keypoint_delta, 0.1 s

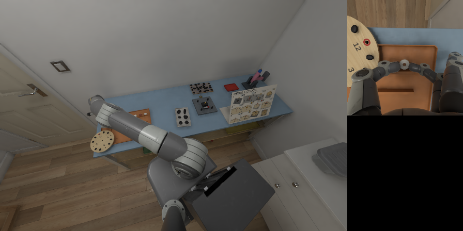R -602 898 516, -23 97 -4, -19 0 98, 18, tips 0 -23 158, 30 112 167, 0 18 160, -30 114 166. Base. Head -34 57. Camera 936, 0 83 55, 100 0 0

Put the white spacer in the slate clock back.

R499494500499501514504501485t500502499i500502499m500496497r500500500 B500500500 E501500
